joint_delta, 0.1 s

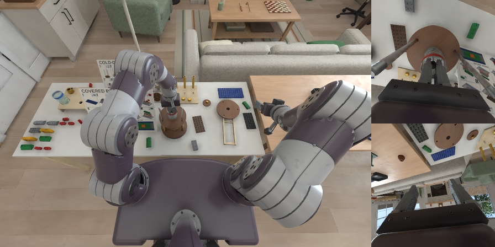R joints 42 -16 70 99 125 30 -151, 419 -390 1038, 75 -12 -65, 17 99 1, 80. L joints -16 35 32 82 0 31 21, 463 76 919, -1 0 -100, -10 99 0, 13. Torso joints 772. Base. Head 0 62. Camera 6 -1 1628, 47 0 -88, 0 -100 0

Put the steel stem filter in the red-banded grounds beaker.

R499501500499500499501500 L500502500499500499505515 B500500500
